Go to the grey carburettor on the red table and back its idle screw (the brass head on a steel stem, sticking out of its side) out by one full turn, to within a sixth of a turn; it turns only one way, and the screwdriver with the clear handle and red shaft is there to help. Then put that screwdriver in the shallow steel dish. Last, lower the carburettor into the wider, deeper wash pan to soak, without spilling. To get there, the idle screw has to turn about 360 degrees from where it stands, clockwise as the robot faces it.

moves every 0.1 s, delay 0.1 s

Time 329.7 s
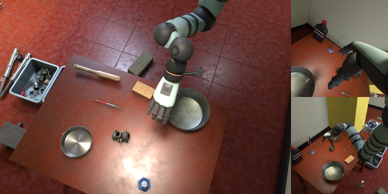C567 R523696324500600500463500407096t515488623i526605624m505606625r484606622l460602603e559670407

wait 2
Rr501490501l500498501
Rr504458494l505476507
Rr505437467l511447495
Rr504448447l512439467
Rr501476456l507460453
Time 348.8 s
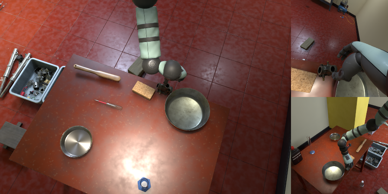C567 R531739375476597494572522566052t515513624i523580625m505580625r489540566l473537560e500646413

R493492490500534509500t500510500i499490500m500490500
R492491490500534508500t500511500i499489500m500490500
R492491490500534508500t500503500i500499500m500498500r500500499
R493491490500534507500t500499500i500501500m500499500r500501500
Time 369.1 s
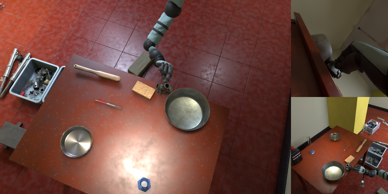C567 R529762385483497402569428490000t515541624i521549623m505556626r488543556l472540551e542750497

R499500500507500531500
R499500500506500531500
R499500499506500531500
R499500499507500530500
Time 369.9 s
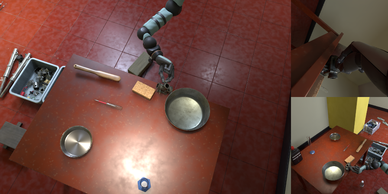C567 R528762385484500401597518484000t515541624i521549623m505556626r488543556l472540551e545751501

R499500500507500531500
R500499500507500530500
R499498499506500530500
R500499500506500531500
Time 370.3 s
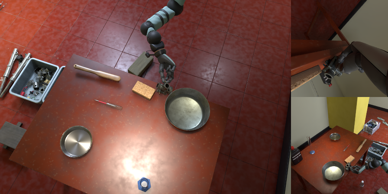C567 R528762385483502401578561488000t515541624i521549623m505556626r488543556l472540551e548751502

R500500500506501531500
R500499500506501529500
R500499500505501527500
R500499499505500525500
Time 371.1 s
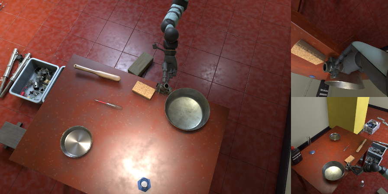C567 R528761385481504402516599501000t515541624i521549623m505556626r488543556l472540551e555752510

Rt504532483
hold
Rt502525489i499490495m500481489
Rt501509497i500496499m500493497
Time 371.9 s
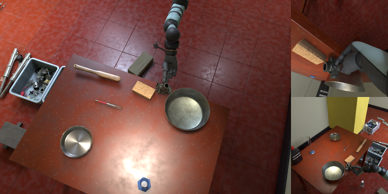C567 R528761385481503402515599501001t515539624i521550624m505558627r488543556l472540551e555752510

Rt500498499i500504500m500502499
Rt500494500i501509501m500506499r500499503l500499502
Rt501491501i501515502m500509499r500499505l500499504
Rt500490501i502518502m500509499r500499505l500499505
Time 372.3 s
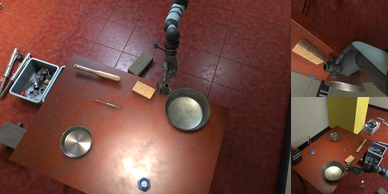C567 R528761385481503402515599501013t515534624i521558624m505564625r488542558l473539553e555752510

Rt500493500i501510501m500504500r500499505l500499505
Rr500499505l500499504
Ri500499500r500499504l500499503
Rm500499500r500499503
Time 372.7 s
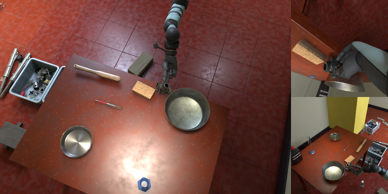C567 R528761385481503402515599501026t515527624i522568625m505568625r489541565l473538558e555752510

R500500501t500498500i500501500m500501500l500500501
R501500508t500497500i500502500m500502500
R503500515
R504501520t500496500i500504500m500504500
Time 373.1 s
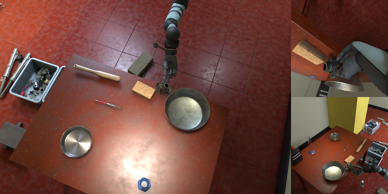C567 R528761388481503402515599501030t515524624i522569625m505569625r489540566l473538559e556752513

R504500518
R502500510
R500500503
hold
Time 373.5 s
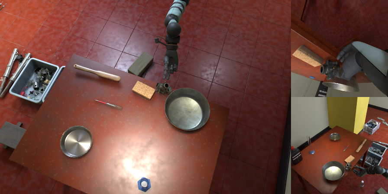C567 R529761393481503402515599501036t515522624i523572625m505572625r489540566l473538559e558752518

hold
R501486497498505490500t500498500i500501500m500501500
R503471493495511480500t500496500i500503500m500503500
R502467491495514477500
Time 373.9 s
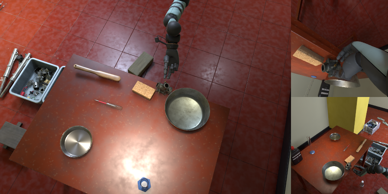C567 R530755392473503404529596495039t514520624i523573625m505574625r489540566l473538559e557752514

R502472493496513478500i500503500m500503500
R502476493497512478500
R502478493497512477500
R501481492497512477500
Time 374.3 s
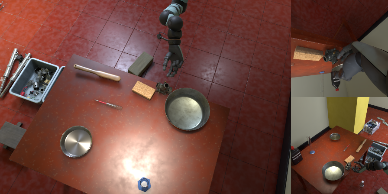C567 R530743389457510410557580481044t514518624i523576625m505576625r489540566l473538559e551751502

R502484492498512476500
R502486492498513474500
R501488490499513472500
R501493491500514470500
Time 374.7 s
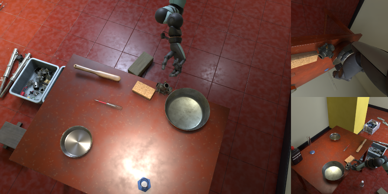C567 R530738386447526419578553466044t514518624i523576625m505576625r489540566l473538559e544749490

R500496490500515469500
R501502490501515468500
R501507490502515468500
R500513490503515469500
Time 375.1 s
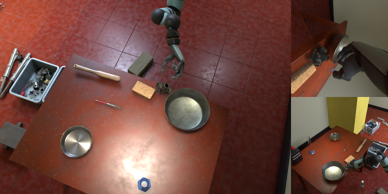C567 R530739382448552432584514447044t514518624i523576625m505576625r489540566l473538559e541747485

R500517491503514472500
R499512495502509483500
hold
R500500500
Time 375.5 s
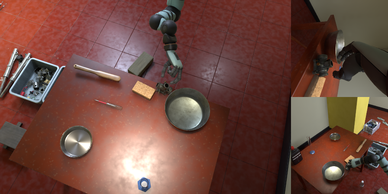C567 R530744380456567441577494436044t514518624i523576625m505576625r489540566l473538559e541747485

hold
hold
B503495500
B509487500
R497500499500500500500 B515478500
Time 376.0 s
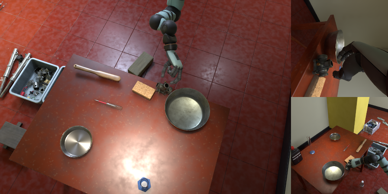C567 R530745380456567440577494436044t514518624i523576625m505576625r489540566l473538559e539747485

B520469500
B525462500
B529456500
B532451500
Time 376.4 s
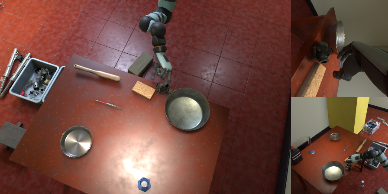C567 R512745376456567441577494436044t514518624i523576625m505576625r489540566l473538559e520747481

B534447500
B535445500
B536445500
B535447500
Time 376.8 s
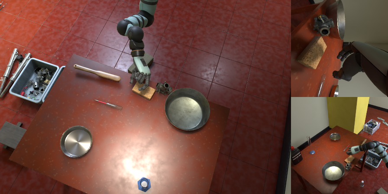C567 R484745370456567440577494436044t514518624i523576625m505576625r489540566l473538559e492747475

B533449500
B530453500
B527459500
B523466500
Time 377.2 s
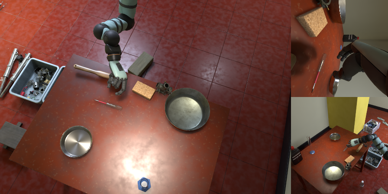C567 R458745364456567440577494436044t514518624i523576625m505576625r489540566l473538559e467747469

B517474500
B511482499
B506491499
hold
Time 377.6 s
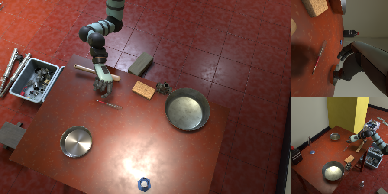C567 R446745361456567441577494436044t514518624i523576625m505576625r489540566l473538559e457747467

hold
hold
hold
hold
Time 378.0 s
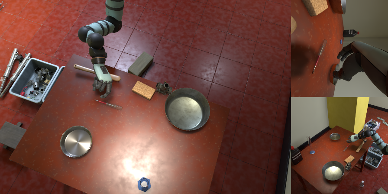C567 R446745361456567441577494436044t514518624i523576625m505576625r489540566l473538559e458747467

hold
R502501499502505487500
R503501498504510474500
R503501495505512469500
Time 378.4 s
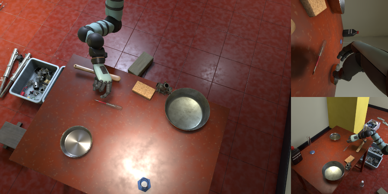C567 R447745361462574444572485432044t514518624i523576625m505576625r489540566l473538559e456746465

R505502494506513469500
R507502494506513470500
R507502494506512469500
R505503494506512469500
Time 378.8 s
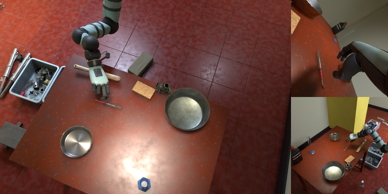C567 R451746359491589456545464418044t514518624i523576625m505576625r489540566l473538559e453745462

R505503494507512470500
R506503495508512470500
R506504494508512470500
R505504494508513470500
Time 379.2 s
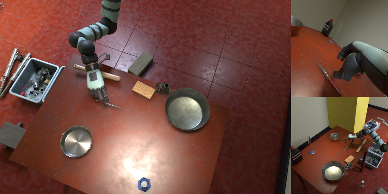C567 R454748357526589464510460409044t514518624i523576625m505576625r489540566l473538559e451744461

R506505495509512470500
R506506495509512470500
R505508495508511472500
R504516497506508480500
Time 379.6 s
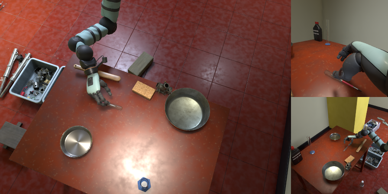C567 R458750354558574467478476406044t514518624i523576625m505576625r489540566l473538559e452744462

R503522499504505489500
R502516500
R500506500
R499500499500500500500
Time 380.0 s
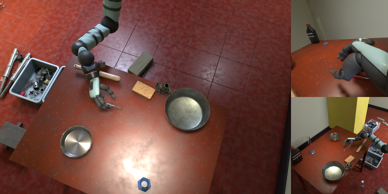C567 R460756354567566467469484406044t514518624i523576625m505576625r489540566l473538559e453746465

hold
hold
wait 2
R501500501
hold
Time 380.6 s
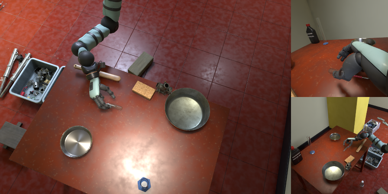C567 R459756354567566467469484406044t514518624i523576625m505576625r489540566l473538559e453746465

hold
hold
R502506498
R503513497
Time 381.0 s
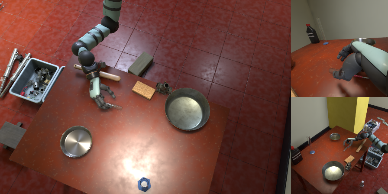C567 R460756354567566467469484406044t514518624i523576625m505576625r489540566l473538559e454746465

R504516497
R503516498
R502514498
R502511499
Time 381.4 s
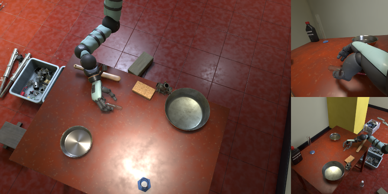C567 R461763353567566467469485406044t514518624i523576625m505576625r489540566l473538559e455746466

R501509500
R500507500
hold
R500501500
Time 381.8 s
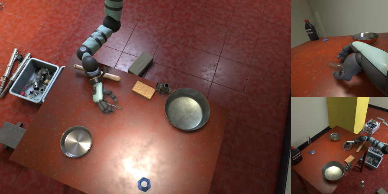C567 R462767352567566467469484406044t515518624i523576625m505576625r489540566l473538559e456747467

Rt500502500i500498500m500498500
Rt500505500i500495500m500495500
Rm500495500
Rt500504500i500495500m500495500
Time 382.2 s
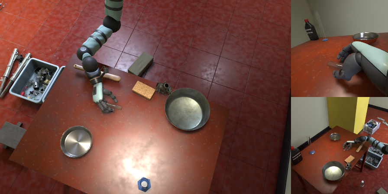C567 R461767352567566467469484406036t515522624i523572625m505572625r489540566l473538559e456747467

Rt500503500i500495500m500495500
Rt500503500i500495500m500495500
Rt500503500i500495500m500495500
Rt500504500i500495500m500495500
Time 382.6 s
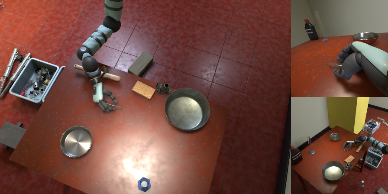C567 R461767352567566467469484406027t515525624i522567625m505567626r489540566l473538559e456747467

Ri500495500m500494500
Rt500504500i499495500m500494500
Rt500504500i499495500m500494500
Rt500504500i499495500m500500499
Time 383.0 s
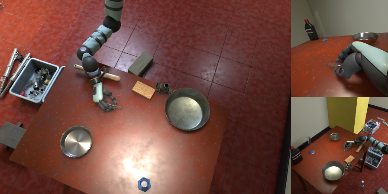C567 R461767352567566467469484406018t515528624i522561626m505562626r489540566l473538559e456747467

Rt500499500i499494500
Rt500501500i500498500m500498499
Rt501507498i500497498m500493498r500500499
Rt501515496i500495497m500491497r500500497l500500498
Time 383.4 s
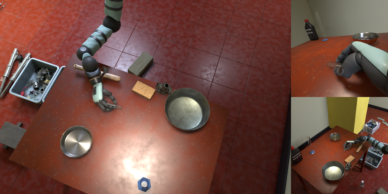C567 R461767352567566467469484406017t515528625i521558626m505561625r489540566l473538559e456747467

Rt502519495i499492497m500491497
Rt501517495r500500497l500500497
Rr500500497
Rm500491496l500500498
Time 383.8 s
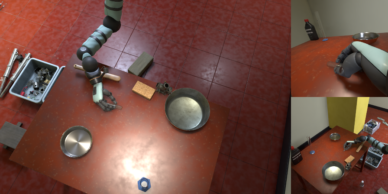C567 R461767352567566467469484406014t515530624i521558625m505560626r489540562l473538556e456747467

Rr500500497l500500498
R500500500
R500496500r500501497l500501498
R500490500
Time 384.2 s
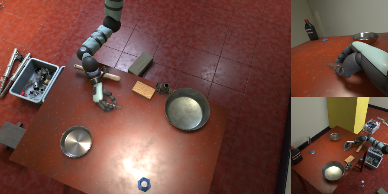C567 R462766353567566467469485406013t515530624i521557625m505560625r489540559l473538554e456747467

R500481500i500494498r500501498l500501498
R499474499
R500471499r500501498l500501498
R500474500500499500500
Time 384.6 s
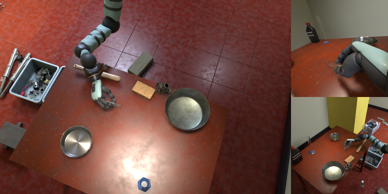C567 R461756352567566466469484406013t514530624i521557625m505560625r488542557l473539552e454746464

R500484500
R500495500
hold
hold
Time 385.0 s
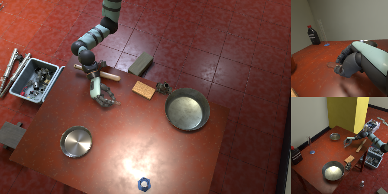C567 R462752353567566467469484406013t514530624i521557625m505560625r488542556l472540551e453745462

R485493482501503502500
R471486465502506504500
R465483456502506506500
R467486458503506506500
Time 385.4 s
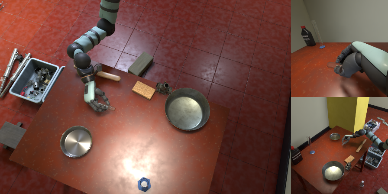C567 R451747340562570464464485408013t514530624i521557625m505560625r488542556l472540551e447739452

R467490460503507506500
R466493459503507506500
R466498458503507506500
R466502458503507506500
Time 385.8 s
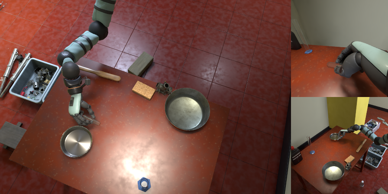C567 R436745322552577463457486411013t514530624i521557625m505560625r488542556l472540551e441728438

R466506459503507507500
R468510462502507506500
R478518473501506504500
R488526486501504503500
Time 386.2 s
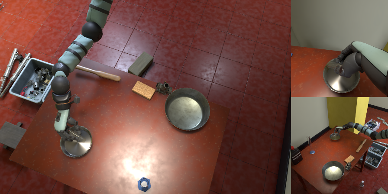C567 R423749306543582461450486414013t514531624i521557625m505560625r488542556l472540551e438715426

R496529495
R499525499
R500517500
R500511500
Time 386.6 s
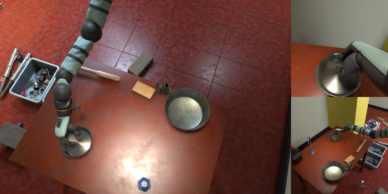C567 R421759305541582461449486415013t514530624i521557625m505560625r488542556l472540551e438714425

R500505500
hold
hold
hold
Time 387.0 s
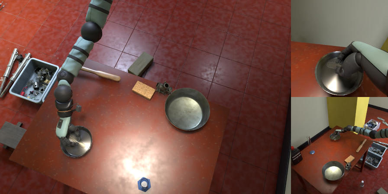C567 R421761305541582461449485415013t514530624i521557625m505560625r488542556l472540551e439714425

Rt502512497i500496498m500493497r500501500
Rt501504499i500499499m500498499r500501500
Rt500499500i500501500m500501500r500499500
Rr500499500
Rt500499500i500501500m500501500
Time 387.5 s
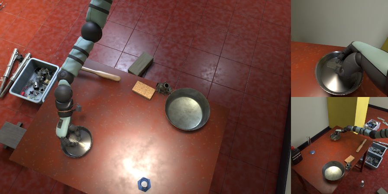C567 R421761305541582461449485415016t515529624i521558625m505561625r488542556l472540551e439714425

Ri500501500m500501500
Rt500497500i500503500m500503500
Rt500494500i501509501m500507500r500499503l500499502
Rt500491500i501513500m500510500r500499505l500499504
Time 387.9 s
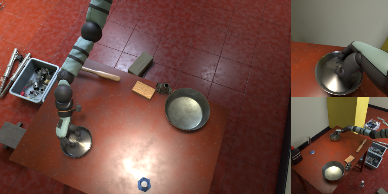C567 R421761305541582461449485415020t515527624i522560625m505563625r488542556l472540551e439714425

Rt500494500i501511500r500500507l501498505
Rt500498500r500499506l500499505
Rr500499505l500499504
R500499500l500500503
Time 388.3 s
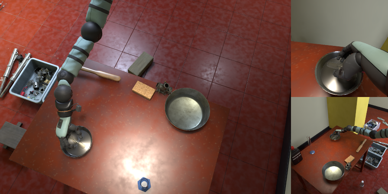C567 R421761305541582461449485415037t515521624i523572625m505572625r489541563l473538557e439714425

R500494500r500500502
R500487500
R499479501
R498474502
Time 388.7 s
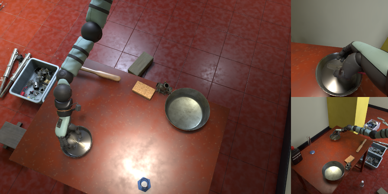C567 R421757305541582461449485415037t515521624i523572625m505572625r489540566l473538559e438714426

R498470502
R498470502
R498481501
R499494500
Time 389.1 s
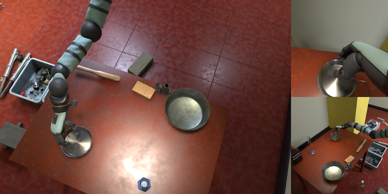C567 R420744306541582461449485415037t515521624i523572625m505572625r489540566l473538559e437714426

hold
hold
B499500500
B491497500
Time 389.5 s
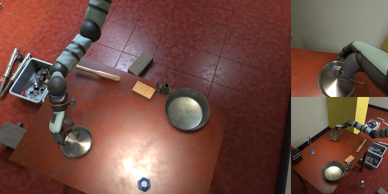C567 R420744306541582461449485415037t515521624i523572625m505572625r489540566l473538559e437714426

R500500501 B477492500
B465488500
B463488499
B470490499
